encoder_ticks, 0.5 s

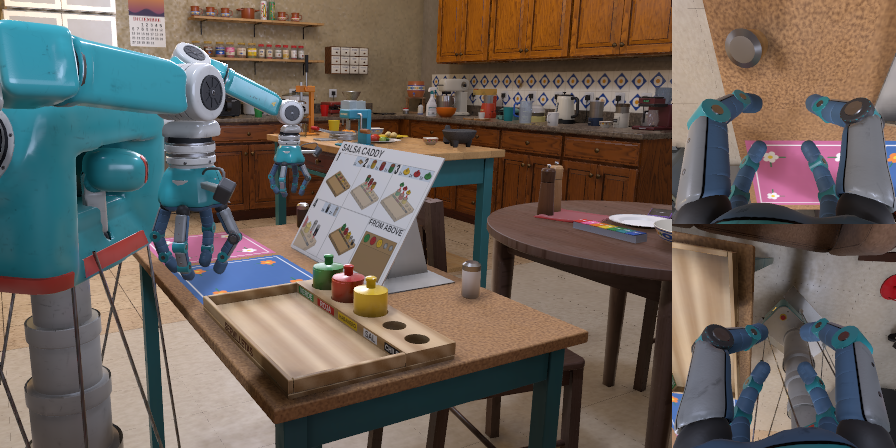R joints 93 77 -77 131 -77 83 73, 349 -247 961, 1 1 -100, -100 0 -1, 43, tips 0 -28 123, 28 0 123, 0 28 123, -29 0 123. L joints 44 118 -75 87 -60 65 -33, 262 701 899, -1 -1 -100, 99 -14 -1, 56, tips 0 35 123, 35 0 123, 0 -34 124, -34 0 124. Torso joints 384. Base. Camera 631 -985 1183, -14 97 -21, 99 14 1
3102,2924,1173,3540,1177,2987,2879,43,0,-28,123,28,0,123,0,28,123,-29,0,123,2554,3393,1192,3037,1369,2784,1674,56,0,35,123,35,0,123,0,-34,124,-34,0,124,384,0,0,2048

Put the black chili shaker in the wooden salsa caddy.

3102,2923,1173,3540,1177,2987,2879,43,0,-28,123,29,0,123,0,28,123,-29,0,123,2567,3238,1220,2724,1359,2886,1539,56,0,35,123,35,0,123,0,-34,124,-34,0,124,384,0,0,2048
